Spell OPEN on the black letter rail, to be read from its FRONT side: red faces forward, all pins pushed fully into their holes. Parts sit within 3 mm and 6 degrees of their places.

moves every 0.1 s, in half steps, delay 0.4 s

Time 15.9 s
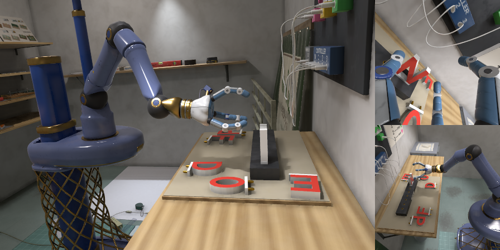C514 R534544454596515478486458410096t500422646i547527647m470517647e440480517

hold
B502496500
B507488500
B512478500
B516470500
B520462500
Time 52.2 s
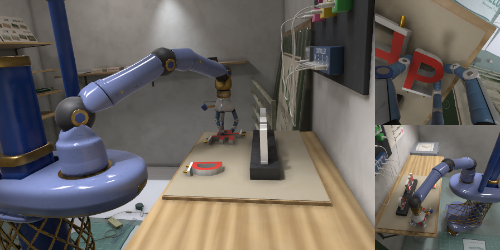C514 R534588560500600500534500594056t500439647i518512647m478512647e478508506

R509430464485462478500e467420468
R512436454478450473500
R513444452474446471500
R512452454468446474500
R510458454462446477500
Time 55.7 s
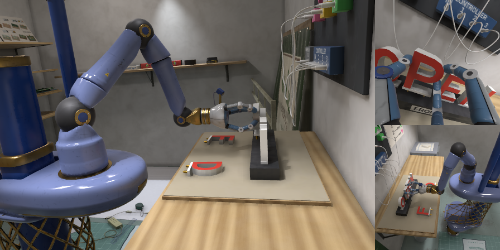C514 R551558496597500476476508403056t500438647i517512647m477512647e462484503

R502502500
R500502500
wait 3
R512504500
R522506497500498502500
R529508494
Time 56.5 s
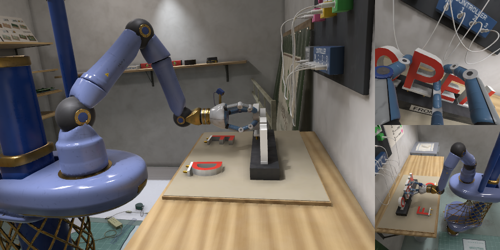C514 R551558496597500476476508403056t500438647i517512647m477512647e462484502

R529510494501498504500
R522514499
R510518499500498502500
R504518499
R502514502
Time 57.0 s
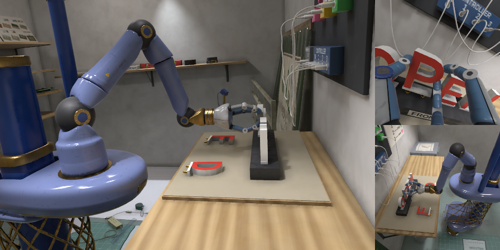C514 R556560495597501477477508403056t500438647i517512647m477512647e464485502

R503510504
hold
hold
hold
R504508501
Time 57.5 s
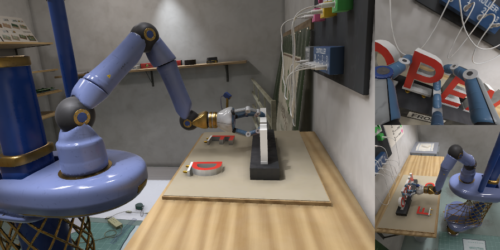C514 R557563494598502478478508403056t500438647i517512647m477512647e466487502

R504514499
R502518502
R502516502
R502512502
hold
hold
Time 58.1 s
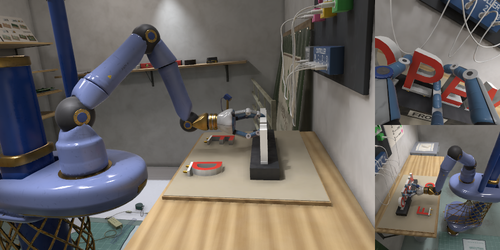C514 R557565494598502478478508403056t500438647i517512647m477512647e466488503

hold
Rt500489499i508505500m492505500
Rt500487498i507504499m491505500
Rt500484497i506504498m491505499
Rt500491499i506503500m496502500
Rt500498501i502501501m501500500
Rt500501502
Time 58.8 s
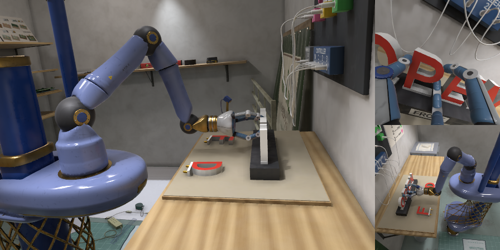C514 R557566494598502478478508403063t500434647i520513646m476513647e467490503

Rt500502502i499499501m503499500
hold
Rt500502500
Rt500503499
hold
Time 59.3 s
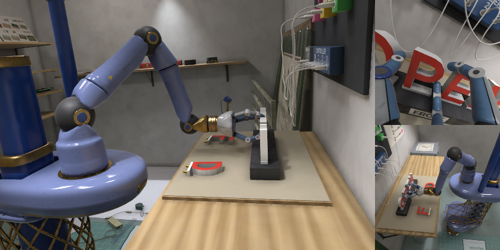C514 R557566494598502478478508403078t500424646i526516646m471516647e467490503

hold
R487500506t500515501i517510500m485509500
R469496508t500517500i522512500m480512500
R451482513501500504500t500509500i525514500m477514500
R441468514501500508500t500494499i521512499m480512500
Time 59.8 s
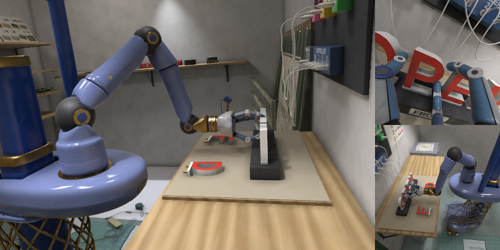C514 R557566494598502478478508403073t500428647i525515647m472515646e467490503

R439446515502500512500t500486500i518510499m483510500
R443432514504502516500
R451434513504502516500
R463448511504502514500i502501500
R481470507501500510500
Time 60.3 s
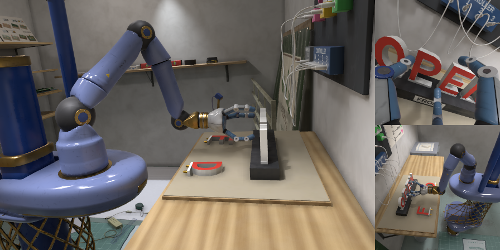C514 R547563497598505479478508403102t500440647i550529647m450529647e461483503

R495490505501500504500
hold
hold
hold
hold
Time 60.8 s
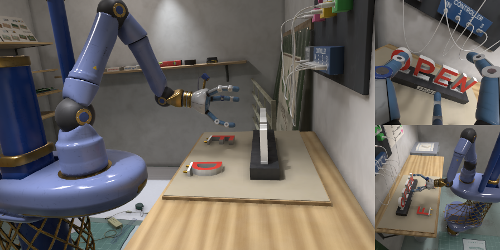C514 R535548499596517479477508403126t500429647i562536647m439535647e444467491

hold
hold
hold
hold
hold
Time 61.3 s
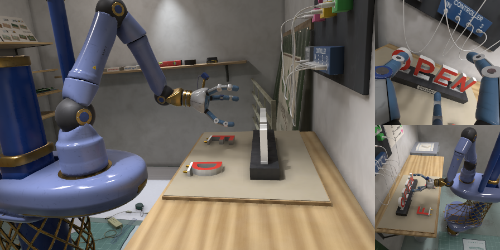C514 R535548500596517478477508403126t500429647i562536647m439535647e444467491

hold
hold
hold
hold
hold
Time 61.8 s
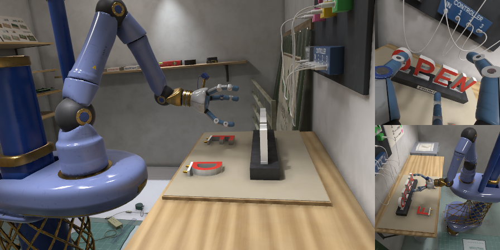C514 R535548500596517478477508403126t500429647i562536647m439535647e444467491

done
